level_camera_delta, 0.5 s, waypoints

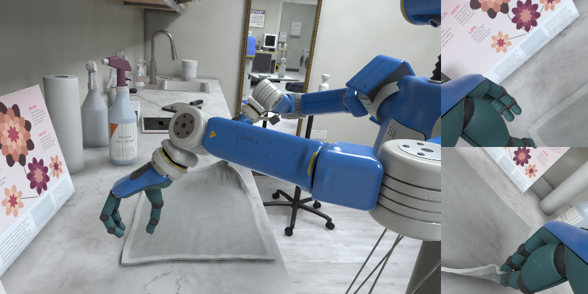R 48 366 915, -1 100 0, -98 -1 -18, 0, tips 14 38 125, 22 50 126, 3 49 126. L -132 359 524, 0 100 0, 99 0 11, 38, tips 15 -20 124, 21 -73 125, 4 -73 125. Base. Camera 1349, 3 34 94, 100 -8 0

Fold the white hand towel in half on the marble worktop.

R516540510501500498500t506537480i496475487m502486491 L500501500499501500500t501500500i500500500m500500501 B500499500
